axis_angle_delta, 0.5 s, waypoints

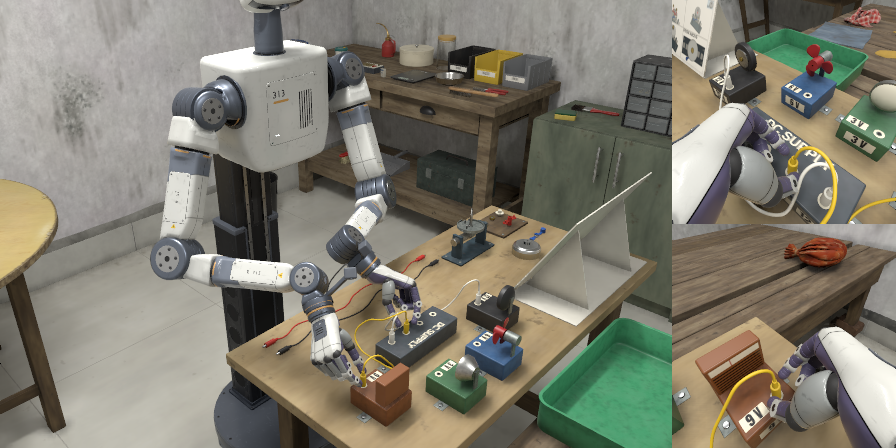R 593 -249 71, 55 31 -78, 51 -86 2, 12, tips 14 28 124, 15 66 125, 7 43 72, -10 41 63, -22 39 56. L 541 -41 73, 52 -29 -80, -51 -86 -2, 12, tips 15 -28 124, 15 -66 125, 6 -43 74, -10 -41 66, -21 -39 59. Base. Camera 1298 -981 937, -64 62 -46, 70 72 -2

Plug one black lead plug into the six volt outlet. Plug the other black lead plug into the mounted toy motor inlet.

right position: -6.4 -0.8 6.3; rotation: -0.80 0.44 0.41 29.6; gripper: 1.1; thumb: 0.0 -0.1 -0.1; index: 0.0 0.0 -0.1; middle: -0.1 0.1 0.2; ring: 0.0 -0.1 0.2; little: 0.0 0.0 0.3
left position: -5.5 8.1 6.3; rotation: 0.78 0.44 -0.44 30.8; gripper: 1.1; thumb: 0.0 0.0 0.0; index: 0.0 0.0 0.0; middle: 0.0 0.0 0.1; ring: 0.0 0.0 0.0; little: 0.0 0.0 0.0
base: 0.0 0.0 0.0
